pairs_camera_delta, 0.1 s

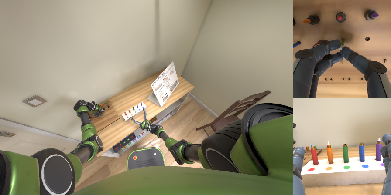R -82 152 902, -58 -79 20, 80 -50 33, 126, tips 0 -75 146, 12 74 147, -12 74 147. L -451 161 946, -9 53 84, 89 -33 30, 0, tips 0 5 145, 12 -10 147, -12 -4 145. Base. Camera 939, 0 -54 -84

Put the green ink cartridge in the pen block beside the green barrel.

R: position x=+0 y=+0 z=+0 thumb thumb_x=+0 thumb_y=+0 thumb_z=+0 index index_x=+0 index_y=+0 index_z=+0 middle middle_x=+0 middle_y=+0 middle_z=+0 | L: position x=+0 y=-4 z=-7 thumb thumb_x=+0 thumb_y=-10 thumb_z=-5 index index_x=+0 index_y=+13 index_z=-5 middle middle_x=+0 middle_y=+5 middle_z=-3 | base forward=+0 left=+0 turn_left=+0.0
